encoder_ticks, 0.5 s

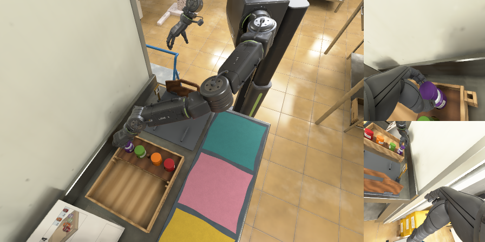R joints 138 12 -139 141 46 -43 124, 378 -29 222, 0 0 -100, 92 39 0, 81, tips 13 -10 103, 18 89 104, 3 90 105, -11 90 102, -24 88 86. L joints 80 56 -102 60 79 -34 33, 640 466 106, 2 -7 -100, -96 -29 0, 38, tips 14 -15 104, 20 -66 105, 6 -66 105, -8 -35 48, -18 -34 43. Torso joints 842. Base. Camera 381 839 857, 0 -53 -85, -100 5 -3
3616,2189,469,3647,2567,1558,3456,81,13,-10,103,18,89,104,3,90,105,-11,90,102,-24,88,86,2958,2685,888,2732,2944,1658,2420,38,14,-15,104,20,-66,105,6,-66,105,-8,-35,48,-18,-34,43,842,0,0,2048

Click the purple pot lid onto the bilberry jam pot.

3616,2189,469,3647,2567,1558,3456,81,13,-10,103,18,89,104,3,90,105,-11,90,102,-24,88,86,2934,2675,886,2718,2927,1686,2435,23,15,-33,100,19,-57,104,5,-57,103,-8,-35,48,-18,-34,43,842,0,0,2048
